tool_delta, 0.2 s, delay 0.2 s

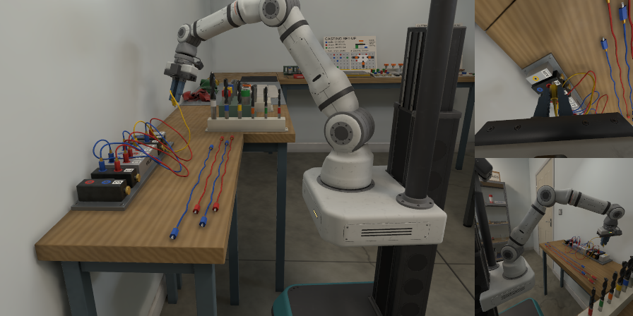R -227 235 1337, -26 93 -26, 86 10 -51, 13. Base. Camera 411, -1 33 94, 100 2 0

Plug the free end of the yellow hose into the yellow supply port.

R467443549498462519487 B500500500
